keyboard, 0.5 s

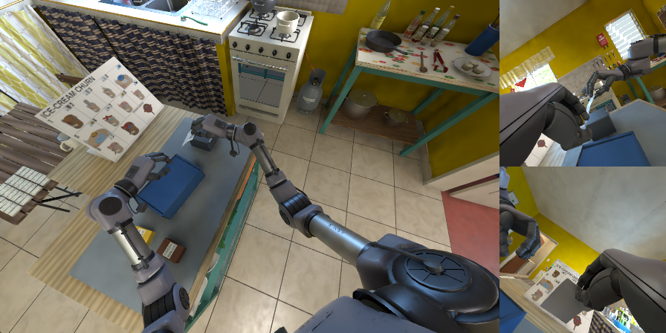R -222 532 441, -84 51 17, -51 -86 9, 0, tips 15 42 123, 21 53 124, 5 53 125, -11 48 121, -29 50 110. L -306 546 296, 33 78 54, -18 61 -77, 14, tips 15 -32 124, 22 -62 125, 5 -61 125, -12 -62 122, -31 -62 110. Base. Camera 725, 0 88 47, 100 0 0

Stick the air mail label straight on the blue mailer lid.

R> a34 r3 s31 q4 l1
